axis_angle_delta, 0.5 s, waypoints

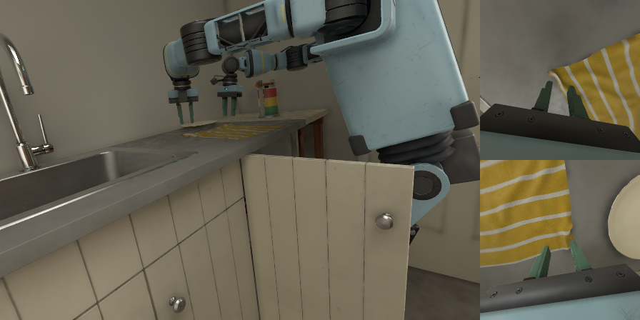R 604 -100 972, 7 16 -98, 99 -10 6, 39. L 654 121 977, 10 -4 -99, -75 -66 -5, 30. Base. Camera -94 836 1064, 56 -78 -26, -83 -55 -12

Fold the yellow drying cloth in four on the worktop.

right position: -5.2 0.1 0.4; rotation: 0.07 0.52 -0.85 2.5; gripper: 4.2
left position: -5.3 -0.4 0.3; rotation: -0.13 0.00 -0.99 21.8; gripper: 3.8
base: 0.0 0.0 0.0
